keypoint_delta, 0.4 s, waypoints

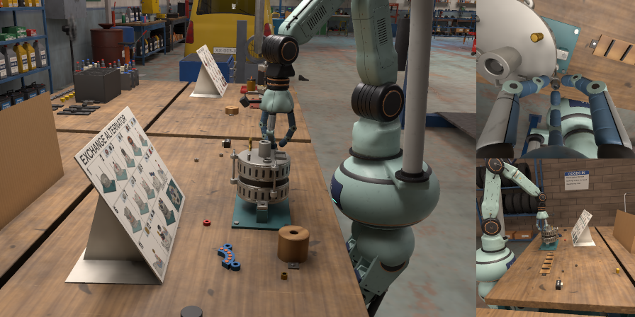R 112 367 1216, 0 100 0, 34 0 94, 23, tips 0 -20 146, 17 9 146, -17 9 146. Base. Camera 536, 1 32 95, 100 -3 0

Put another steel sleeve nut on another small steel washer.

R496462507509500493488501507t500498500i501501500m498501500
